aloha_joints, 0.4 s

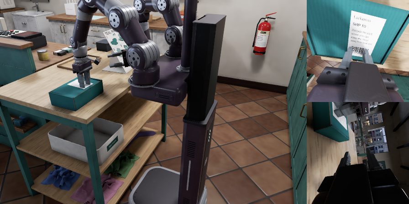R joints 14 24 58 110 -52 -91 -97, 429 -100 150, 77 62 -12, 13 3 99, 50. L joints -11 36 13 100 0 30 12, 455 108 85, 0 0 -100, 2 -100 0, 35. Torso joints 775. Base. Camera -360 971 602, 38 -79 -49, -90 -43 0
[-0.200, 0.626, 0.235, 1.750, 0.003, 0.527, 0.213, 0.37, 0.246, 0.427, 1.017, 1.915, -0.913, -1.585, -1.687, 0.54, 0.775, 0.000, 0.000, 0.000]

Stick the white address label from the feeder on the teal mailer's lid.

[-0.169, 0.558, 0.209, 1.772, 0.011, 0.609, 0.176, 0.45, 0.246, 0.423, 1.017, 1.919, -0.913, -1.586, -1.688, 0.54, 0.775, 0.000, 0.000, 0.000]
